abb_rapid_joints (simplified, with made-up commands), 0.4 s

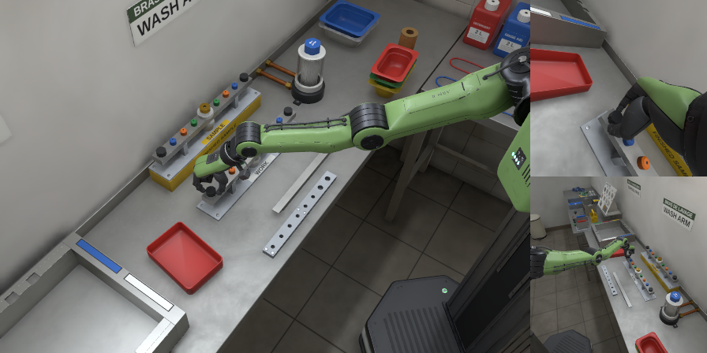R joints 57 8 29 -50 8, 752 -267 79, 0 0 -100, 97 -23 0, 17, tips 18 24 124, 15 68 125, 6 45 70, -11 42 61. Torso joints 776. Base. Camera 736 567 1183, -10 -61 -79, -99 14 1
MoveAbsJ [57.1,8.4,29.0,-49.6,7.8], v10, fine, tool0;
g_MoveTo 17.2;
Set_thumb [18.1,24.2,123.9];
Set_index [15.1,68.2,125.3];
Set_middle [6.5,44.7,69.7];
Set_ring [-10.7,41.5,61.4];
Set_torso [776.1];
Set_base [0.0,0.0,0.0];

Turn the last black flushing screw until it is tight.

MoveAbsJ [57.1,8.4,29.1,-49.6,7.9], v10, fine, tool0;
g_MoveTo 6.6;
Set_thumb [-0.4,32.8,124.2];
Set_index [31.9,60.7,124.9];
Set_middle [6.4,44.7,68.9];
Set_ring [-10.7,42.0,61.1];
Set_base [-0.2,0.0,0.0];
